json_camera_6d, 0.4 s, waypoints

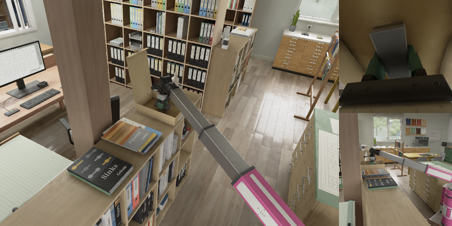R -49 -53 1598, -13 80 58, 48 -46 74, 42. Camera 1891, 7 -82 -56
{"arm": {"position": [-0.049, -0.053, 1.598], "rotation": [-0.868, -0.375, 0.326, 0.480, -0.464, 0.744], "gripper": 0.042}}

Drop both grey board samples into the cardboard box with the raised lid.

{"arm": {"position": [-0.052, -0.033, 1.612], "rotation": [-0.868, -0.376, 0.325, 0.480, -0.464, 0.744], "gripper": 0.032}}
